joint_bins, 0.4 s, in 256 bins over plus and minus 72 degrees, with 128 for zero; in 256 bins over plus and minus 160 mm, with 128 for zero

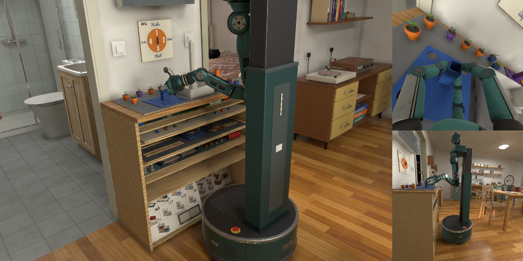R joints -42 -16 135 2 -47 104, 428 201 895, 92 2 -40, 2 -100 0, 27, tips 0 -29 154, 15 9 155, -15 9 155. Torso joints 594. Base. Camera -976 1150 1307, 72 -59 -37, -65 -76 -4

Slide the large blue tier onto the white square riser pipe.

126 134 137 123 114 131 20 128 128 128 128 128 128 128 128 128 128 128 128 128
